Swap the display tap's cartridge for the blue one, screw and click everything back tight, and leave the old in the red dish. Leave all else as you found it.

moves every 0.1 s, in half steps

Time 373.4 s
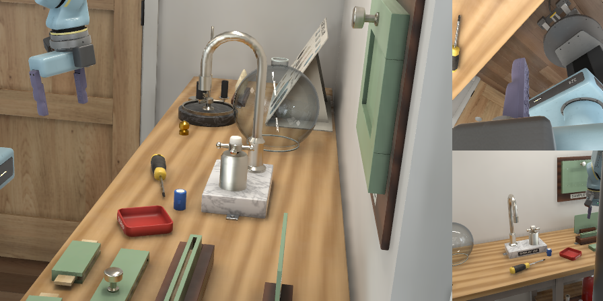C519 R441587559515599500433510426072e373503604

hold
B505500500
B517500500
B530500500
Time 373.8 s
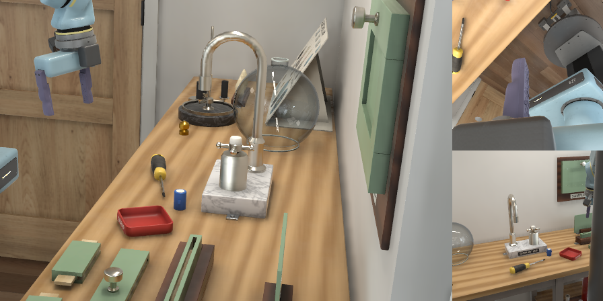C519 R446587559516599500433511426072e376503603

B535500500
B528500500
hold
hold
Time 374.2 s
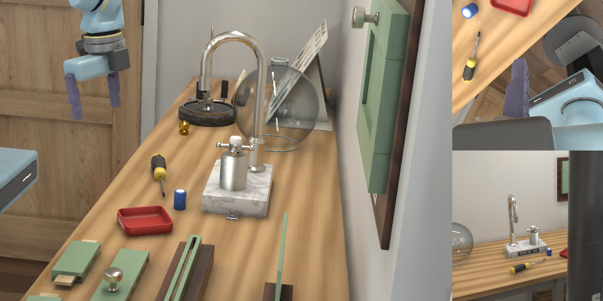C519 R456587558515599500433510426072e388503602

hold
hold
hold
hold
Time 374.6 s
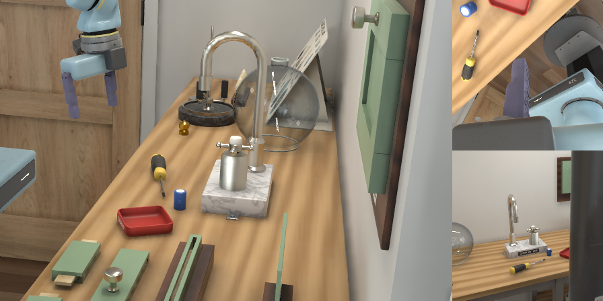C519 R455587558515599500433510426072e387503602

hold
hold
R518504510496492499472
R541510523492484498500
R567516541489476497500
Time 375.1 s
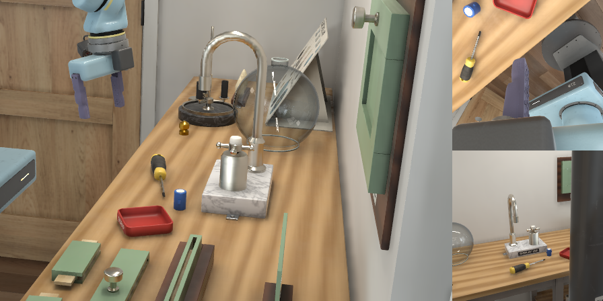C519 R459588560516599498438509422063e389503603

R583518556485468493500
R593522572484462491500
R593522580485462487500
R590520588488464486500
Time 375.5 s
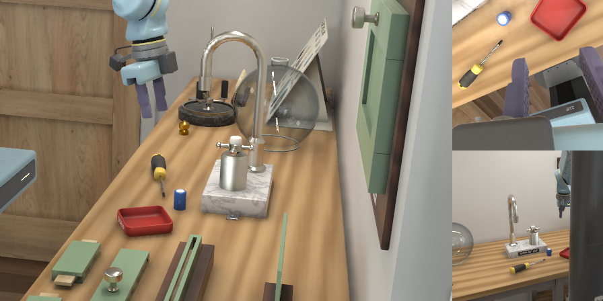C519 R476592572522597493458503409044e399507607

R582518594491464487500
R574516595494466486500
R563514588496470484500
R544508568499480489500
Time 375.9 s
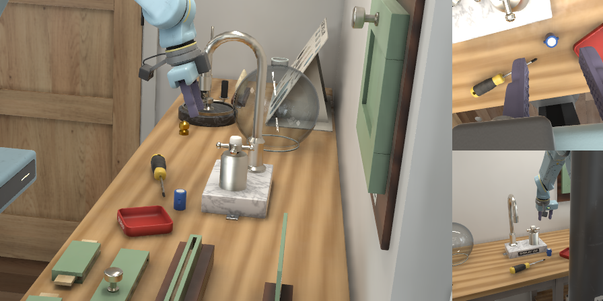C519 R495596595535593495486500401044e406510612

R528504544500488494500
R514502523499492496500
hold
hold
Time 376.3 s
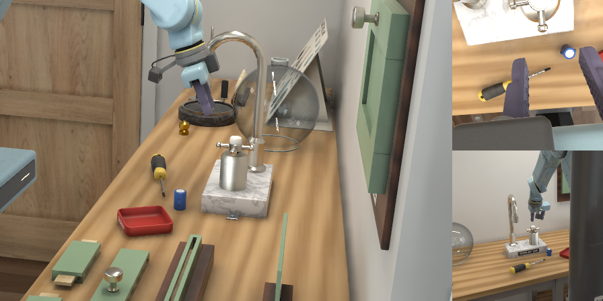C519 R499597601538592497493500400044e408511614

hold
R521516498
R543532494500502500500
R557544490
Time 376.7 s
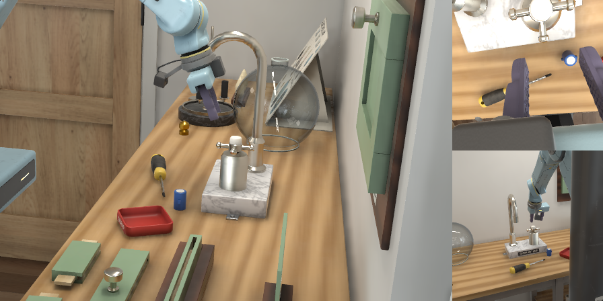C519 R504600601538592497492500400044e413514613

R557544490500502500500
R542544492
R523540494
R506524493
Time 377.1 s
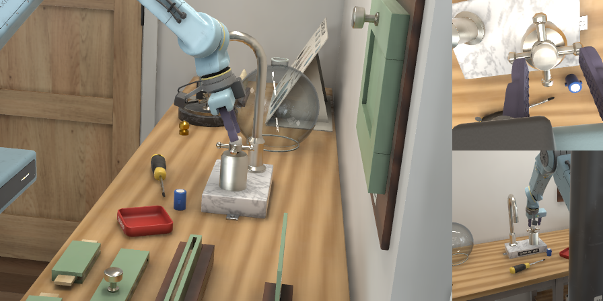C519 R513610599538592496491500400044e423521613

R502512494
hold
hold
R498500499500500500472
hold
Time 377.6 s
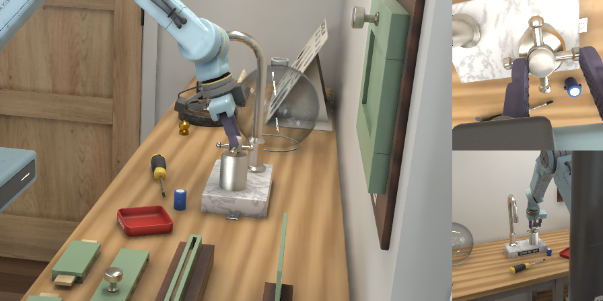C519 R513611598538592496491500400044e424522612

hold
hold
hold
hold
hold
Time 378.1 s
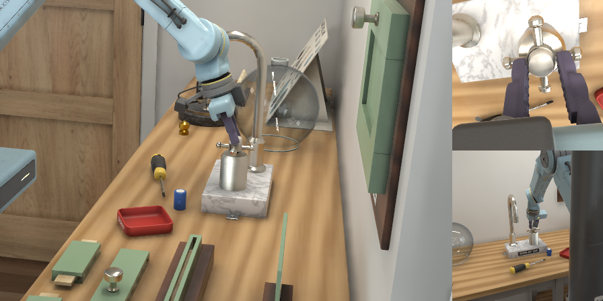C519 R513611598538592496491500400023e424522612

hold
hold
hold
R500500500500500500490
hold
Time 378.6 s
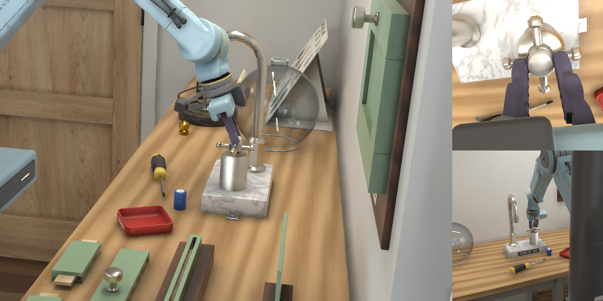C519 R513611598538592496491500400023e424522612

hold
hold
hold
R500490500
R500480500
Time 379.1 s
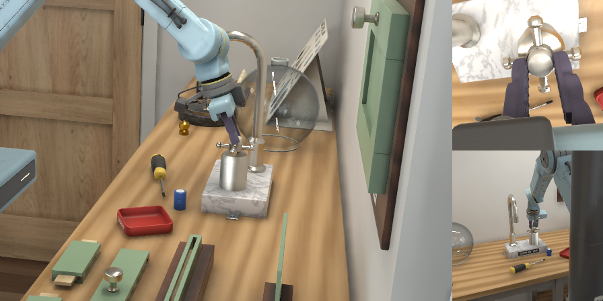C519 R513611598538592496491500400022e424522612

R494474500
R487476500
R472476502
R463476504
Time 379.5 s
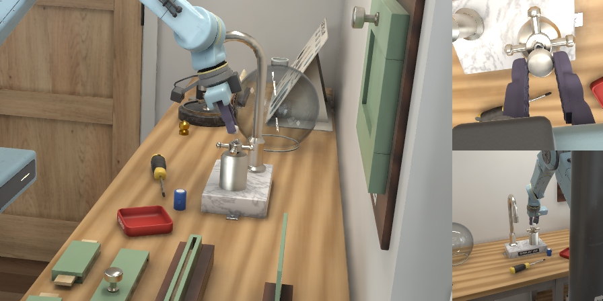C519 R510605598538592496491500400022e419518612

R474486503
hold
hold
hold
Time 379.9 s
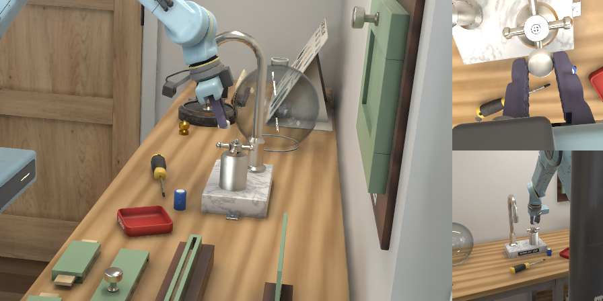C519 R506603599538592496491500400022e416516612

R475506507
R449520516500498500500
R432542525
R434566526502496501500
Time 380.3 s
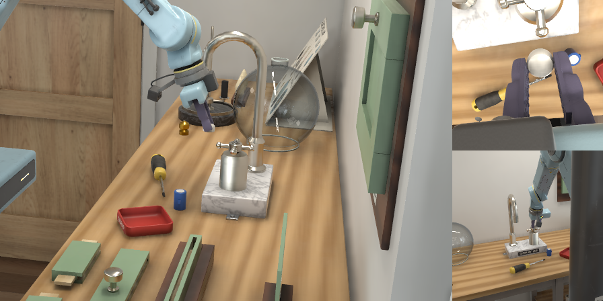C519 R499606601539592496492500400022e411513613

R458592523
R487606515500496500500
R505608512
R508594507
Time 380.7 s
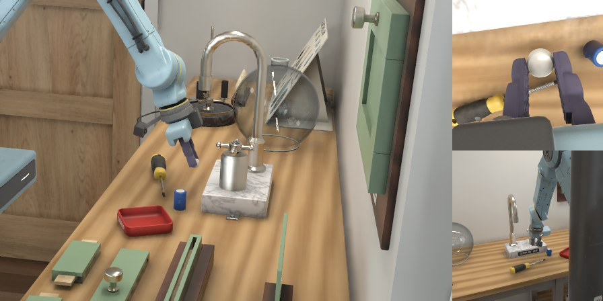C519 R492630606538592498495500400022e421519612

R505576506
R501560502
R500538500
R500522500500500500512
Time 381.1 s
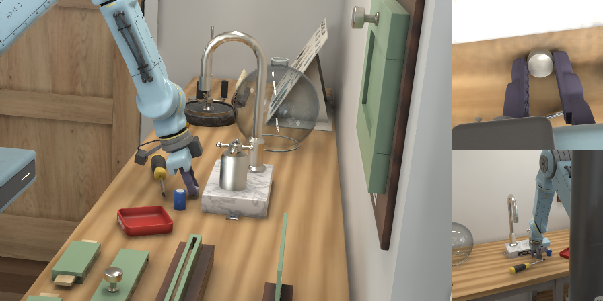C519 R493644606538592498495500400022e430527610

R500508500
hold
hold
hold
hold
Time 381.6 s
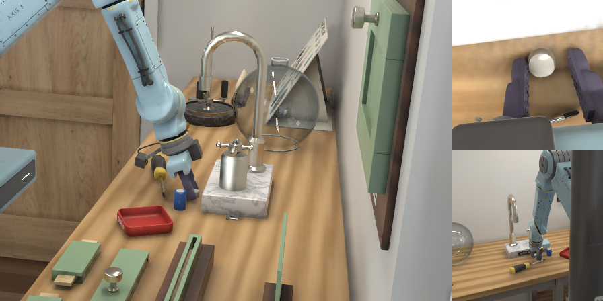C519 R493645606538592498495500400035e430528610

R500470506
R496444520500502500521
R483446557501510502500
R472466592505520506500e460478590
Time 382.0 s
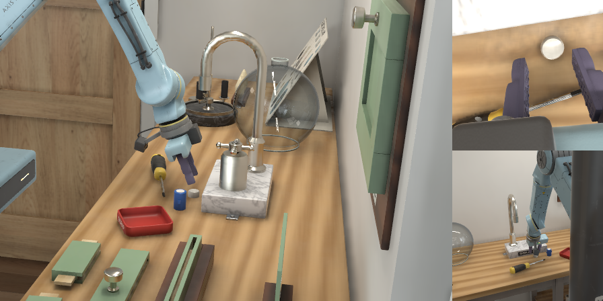C519 R491636612538593497491501400043e424522618

R472480594506536508500e465490596
R473486575505550510500e470500593
R477490568507556511500e475504584
R479490563507564511500e476512587
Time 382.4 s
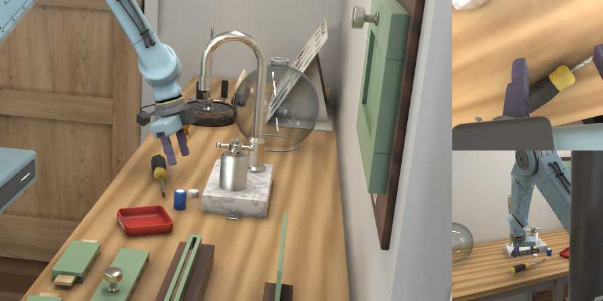C519 R485632631530595491458504409056e417521637

R479492554505574512500e475522589
R480492552502582509500
R481492551498588506500
R481492549494584505500
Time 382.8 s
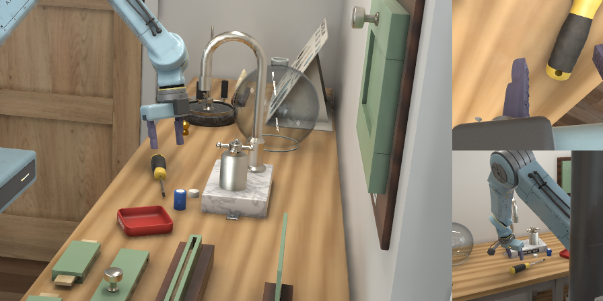C519 R481630642514597479413502450056e411528658

R485494537495566503500
R491496524496544501500
hold
R499500502500504500500
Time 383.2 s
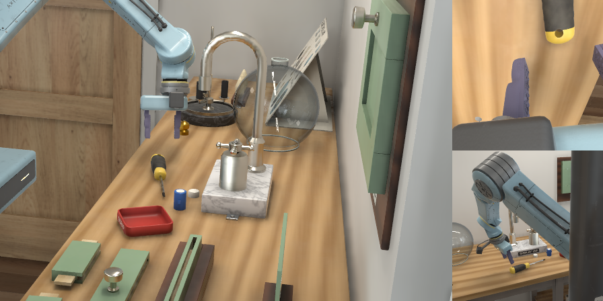C519 R478629649505596473402500483056e409533667

hold
hold
R495518475486500498500
R491534453474500496500
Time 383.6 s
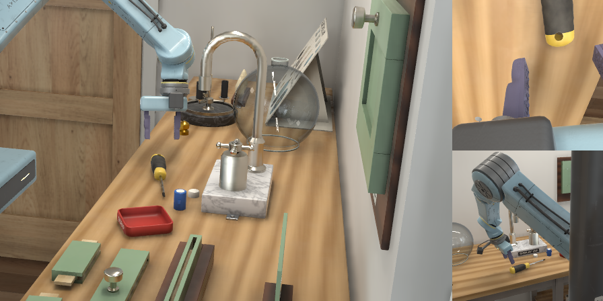C519 R478629648505596472401500483056e408535669

R489542453474502496500
R491544460478502496500
R495546475486500498500
R497544491494500500500
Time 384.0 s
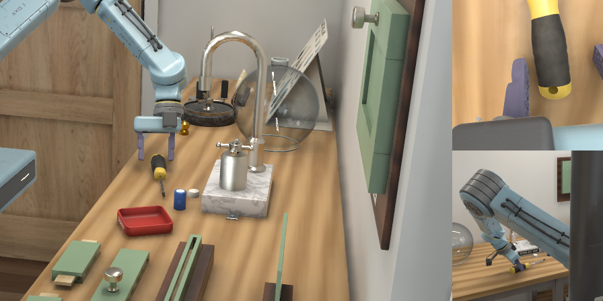C519 R476640638508589454401500484056e410544677

R495530496
R492516500
hold
hold
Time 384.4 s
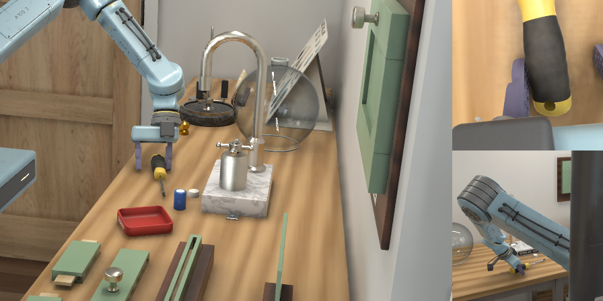C519 R475644637507588454401500484056e411547678

R500500500
R500500500500500500460
R500500500500500500460
R500500500500500500460
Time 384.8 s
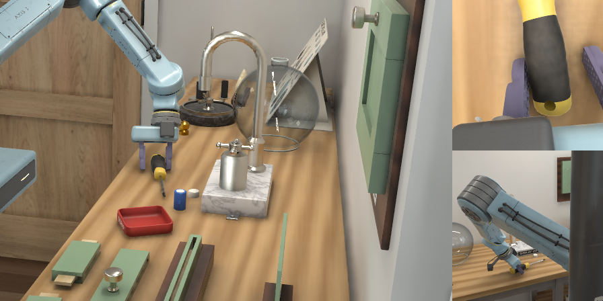C519 R475644637507588454401500484041e411547678

R500500500500500500460
hold
hold
hold
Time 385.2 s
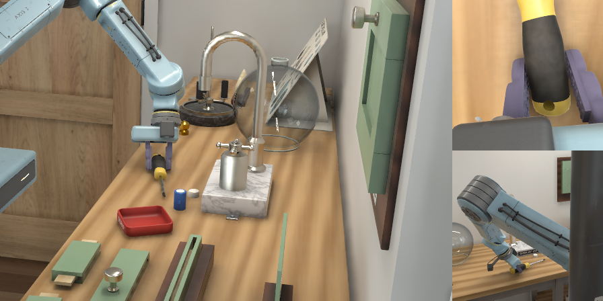C519 R475644637507588454401500484032e411547678

hold
R500468500501500498500
R499432496504504495500
R498402479515516479500
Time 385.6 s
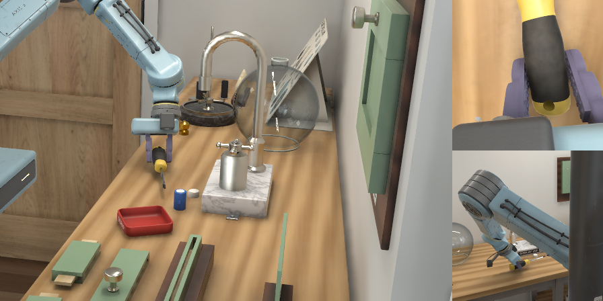C519 R475637637509589455401502485032e408542676

R499388462524528461500
R496384451536538450500
R497386447543542446500
R509386442549544448500
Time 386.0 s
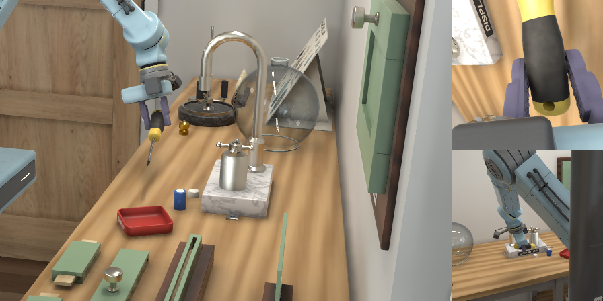C519 R475612627531591473408535516032e394519659

R522388440552544451500
R541396439555542456500
R555406443553538462500
R564416446552534468500e500478416
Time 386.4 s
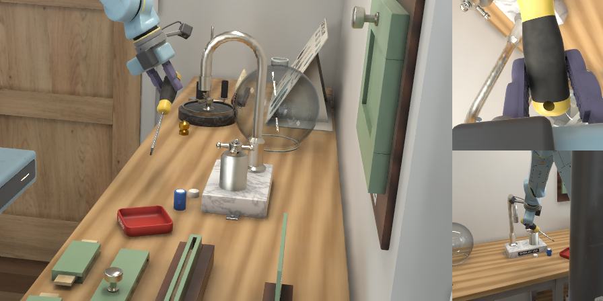C519 R483589614556583496435546561032e386505632

R567426451549526471500e518492449
R575432454547524475500e532502462
R583434452549522477500e547512470
R590434450551522476500e559518476
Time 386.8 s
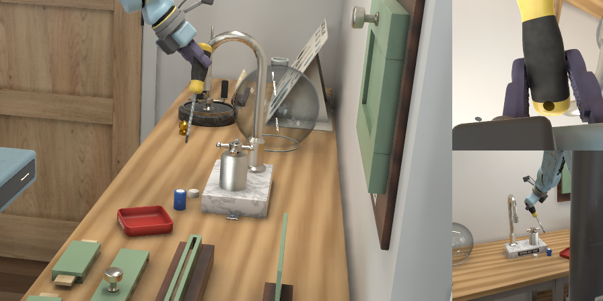C519 R499574603571569512458528586032e392505623

R588436449551518478500e567524480
R578450455548514481500
R552492472533510489500
R524524489514504494500
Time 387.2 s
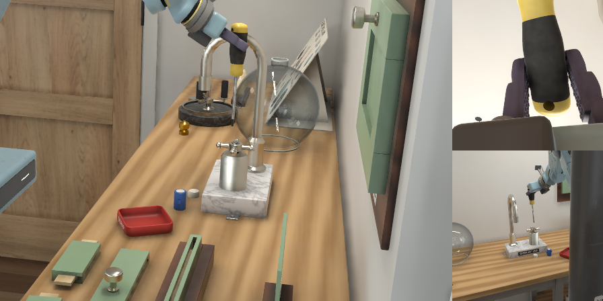C519 R514564593582553523471503596032e405510619

R508522500
hold
hold
hold
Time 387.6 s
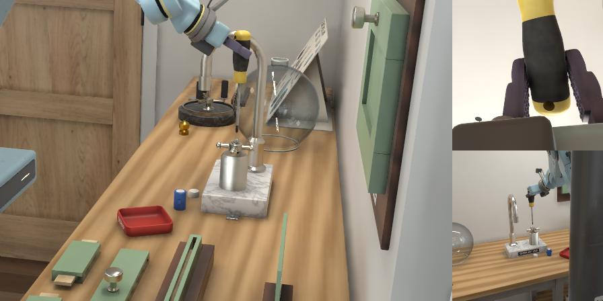C519 R515567593582551524471501596032e407511619

hold
R502506494502500501500
R503512490504500501500
R502516492
R500518500
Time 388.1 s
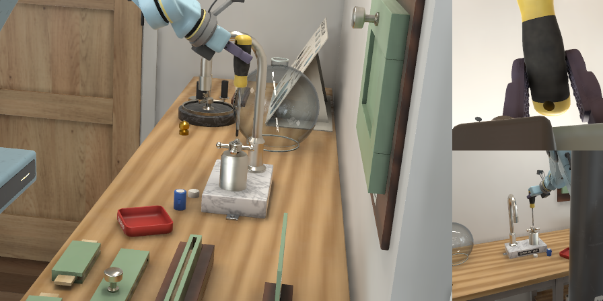C519 R516569592582551525471500596032e409512618

R499516502
R500512500
R500510500
R500510500
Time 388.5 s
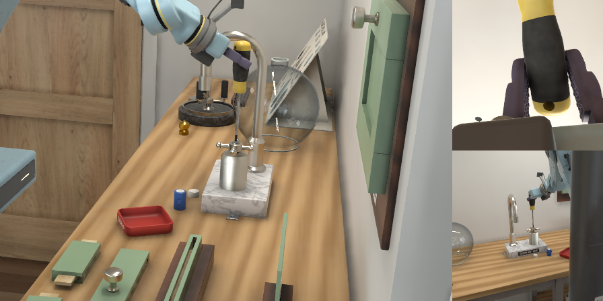C519 R515572592582552525471500596032e410513618

hold
hold
R502508501499500502500
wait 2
R502510501497500510500
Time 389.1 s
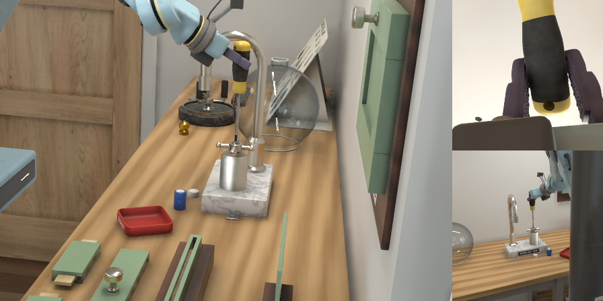C519 R515572592582551525471499596032e410513618

R502510501494500519500
R498512499491500529500
R496512499487500536500
R497514497484500539500
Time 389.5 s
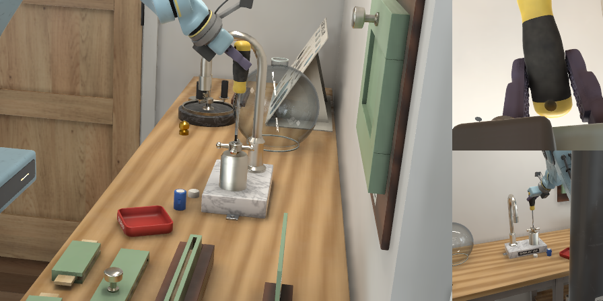C519 R515572592572566523471498596032e412514620

R499514498486500540500
R497512495485500542500
R497512497485500542500
R496512499485500542500
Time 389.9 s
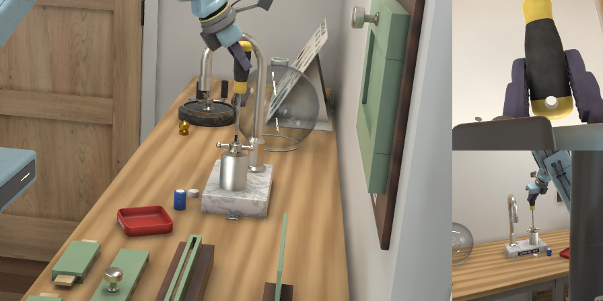C519 R515573591552584516471499596032e418519624

R494512498485500542500
R494512498487500542500
R494512498487500544500
R495510496487500544500
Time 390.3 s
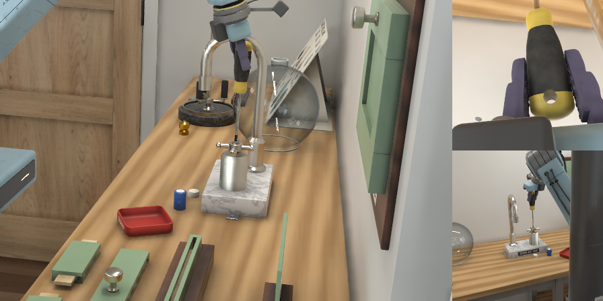C519 R515573591531595510471499596032e427526623

R494510498487500544500
R494510498487500542500
R494510498487500538500
R494508498
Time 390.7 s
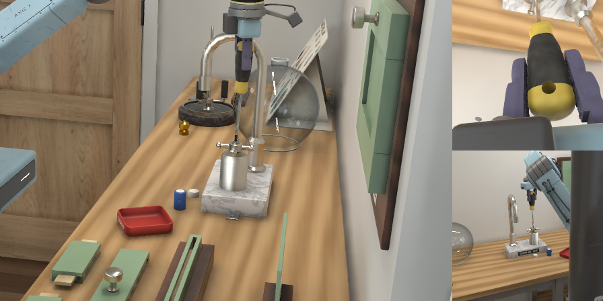C519 R514574591501600501471499596032e438537619

R497508497498500508500
hold
hold
R498508499
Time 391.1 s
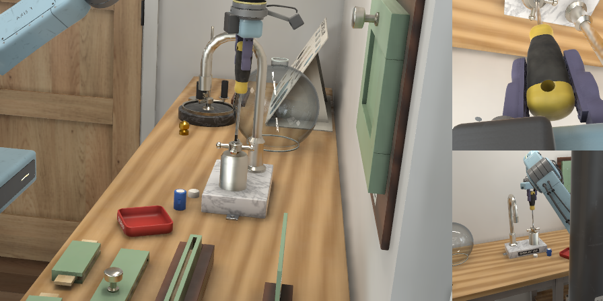C519 R514574591500600501471499596031e438537618

hold
R498508499497492503500
R500508500500458500500
R504510501501420496500
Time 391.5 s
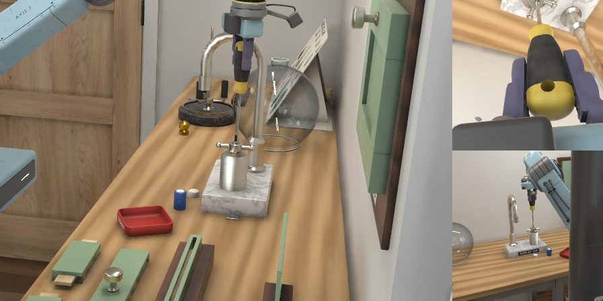C519 R514574591501600502451499587031e438536617

R507510504501402496500
R508510507500398500500
R510510509499400502500
R507510511499398502500
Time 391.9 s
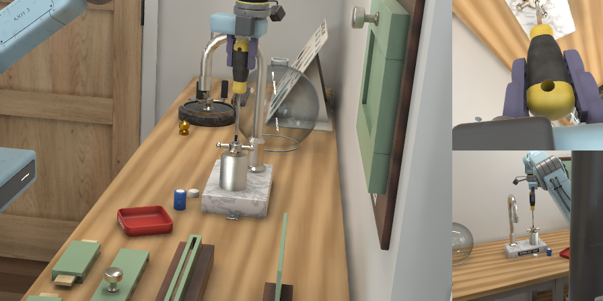C519 R516574593501600504405500530031e437535613

R503510511498398501500
R498508512498398501500
R497508510498398501500
R495508509498404501500
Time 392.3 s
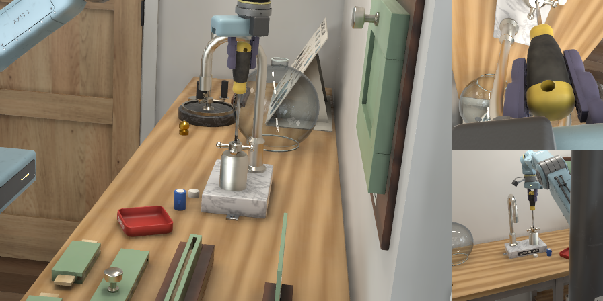C519 R516574596499600503411501455031e437535610

R497508503498442501500
R499508498497480503500
hold
hold
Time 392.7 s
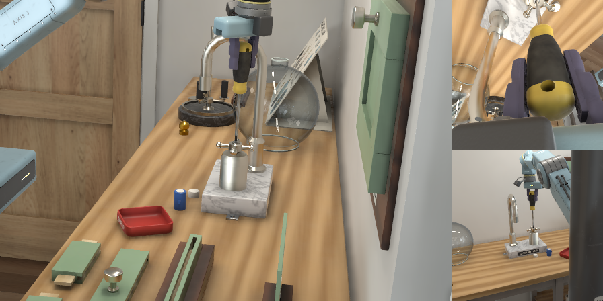C519 R516574597499600503420501441031e437535609

R496508505496456501500
R493510515496412501500
R490510514498398501500
R488510507499398502500
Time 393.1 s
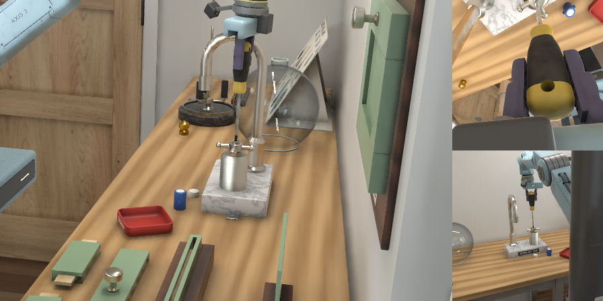C519 R514574599498600500468500405031e435533609

R484510504499396502500
R484510499499394502500
R485510495499396502500e481480494
R483510493499396502500e480480490
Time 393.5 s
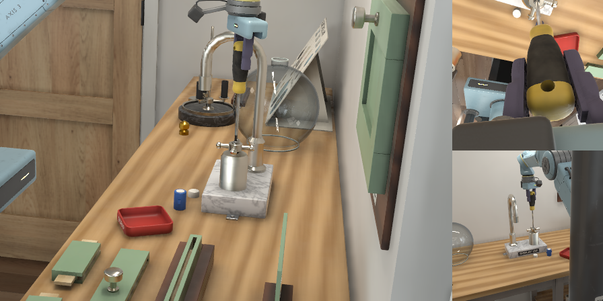C519 R511574599499600499545499411031e431528607

R486510490498396501500e482484484
R488510486499396502500
R491510483499396502500
R493512481498398501500
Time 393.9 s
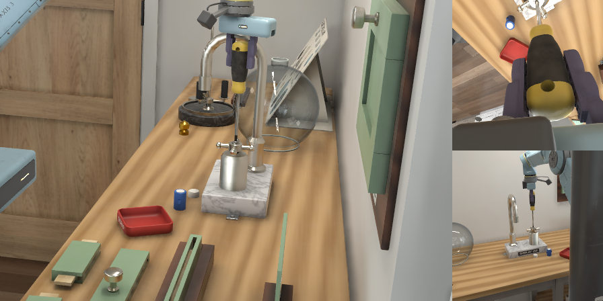C519 R508574597501600498595499468031e427524603

R498512480498396501500
R500512479498396501500
R504510480498398501500
R506510481496404501500
